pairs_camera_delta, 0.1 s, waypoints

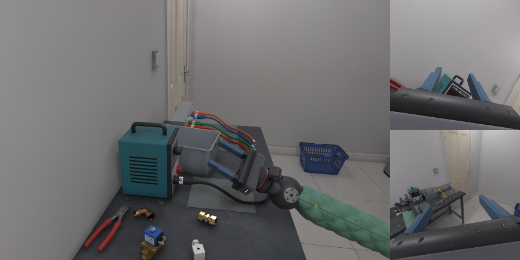R 910 -138 624, -68 -17 72, 72 -35 60, 110. L 60 64 686, -87 -50 1, 40 -69 60, 62. Camera 540, 3 -93 -37

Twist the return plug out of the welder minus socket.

R: position x=-1 y=+0 z=+1 | L: position x=-13 y=+11 z=+7 rotation rx=-0.8 ry=+2.6 rz=-9.3
